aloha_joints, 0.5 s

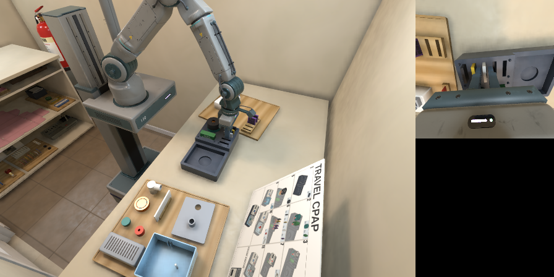R joints -15 41 -16 109 19 33 -13, 545 27 72, 0 0 -100, 1 -100 0, 15. Torso joints 536. Base. Camera 749 -572 679, -32 63 -71, 90 43 -2
[-0.268, 0.713, -0.273, 1.900, 0.332, 0.574, -0.233, 0.14, 0.536, 0.000, 0.000, 0.000]

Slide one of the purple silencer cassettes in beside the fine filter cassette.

[-0.350, 0.599, -0.330, 1.853, 0.272, 0.738, -0.127, 0.14, 0.536, 0.000, 0.000, 0.000]
